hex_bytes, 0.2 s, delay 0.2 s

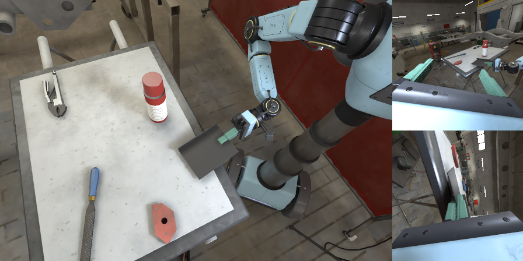R 126 650 312, -82 12 -57, -10 -99 -7, 2. L 529 378 1, -99 7 15, 17 37 92, 110. Camera 1714, 5 88 47, 100 -6 0

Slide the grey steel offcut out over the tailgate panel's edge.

80380B8058178047FEFEF800800800800800800000
